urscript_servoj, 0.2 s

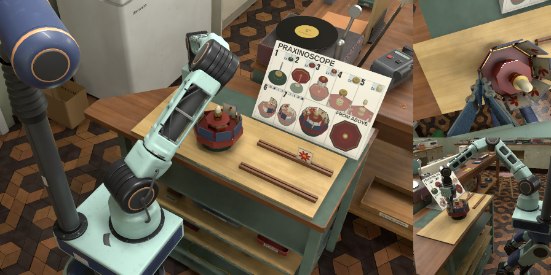R joints 23 46 55 95 -42 61 -135, 537 126 915, 1 -1 -100, -1 -100 1, 2. Torso joints 327. Base. Camera -506 -549 1996, 61 38 -70, 53 -85 0
servoj([0.4007, 0.7992, 0.9524, 1.6619, -0.7375, 1.0727, -2.3550])
rq_move(252)
set_torso([0.327])
set_base([0.000, 0.000, 0.0000])

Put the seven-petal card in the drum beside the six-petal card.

rq_move(232)
